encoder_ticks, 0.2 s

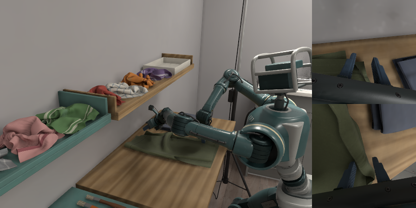R joints 118 5 -121 106 -77 89 73, 395 -91 832, 14 -52 -84, 23 -81 54, 39. L joints 97 10 -110 64 -120 42 63, 713 18 853, 75 -16 -64, -21 -98 1, 37. Torso joints 247. Base. Camera -111 1175 1509, 52 -79 -33, -83 -55 1
3396,2105,669,3251,1177,3059,2882,39,3153,2165,793,2776,685,2531,2770,37,247,0,0,2048

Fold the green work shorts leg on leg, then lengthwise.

3397,2113,666,3255,1173,3058,2878,39,3153,2165,793,2776,685,2531,2770,37,247,0,0,2048
